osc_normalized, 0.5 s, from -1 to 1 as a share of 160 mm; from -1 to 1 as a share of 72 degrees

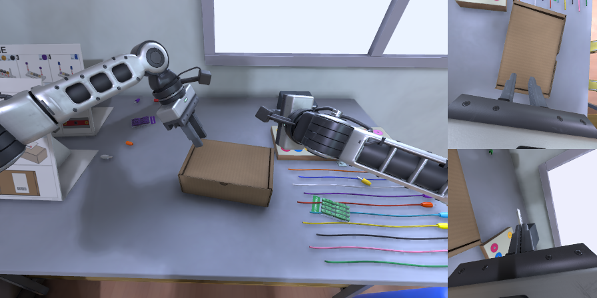R 576 -110 168, 90 20 -40, 41 -6 91, 0. L 522 83 127, -7 -42 -91, -99 16 0, 26. Base. Head 2 43. Camera 123 4 465, 73 3 -68, 4 -100 0

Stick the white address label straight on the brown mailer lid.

[-0.492, 0.372, -0.014, -0.005, 0.001, -0.021, 0.99, 0.000, 0.000, 0.000, 0.000, 0.000, 0.000, 0.53, 0.000, 0.000, 0.000, 0.000, 0.000]
